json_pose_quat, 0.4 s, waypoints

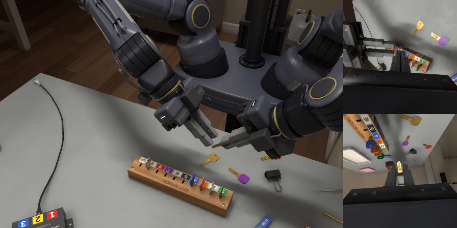R 478 31 130, 0 71 -71, -100 5 5, 14. L 479 73 136, 0 -70 -71, -1 71 -70, 1. Camera 924 170 609, -66 -34 -67, -44 90 -1
{"right": {"position": [0.478, 0.031, 0.130], "rotation": [0.261, -0.631, 0.675, 0.281], "gripper": 0.014}, "left": {"position": [0.479, 0.073, 0.136], "rotation": [0.003, 0.002, -0.925, 0.379], "gripper": 0.001}}

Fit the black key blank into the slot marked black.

{"right": {"position": [0.479, -0.011, 0.146], "rotation": [0.157, -0.381, 0.843, 0.345], "gripper": 0.022}, "left": {"position": [0.507, 0.040, 0.127], "rotation": [0.003, 0.005, -0.979, 0.206], "gripper": 0.000}}
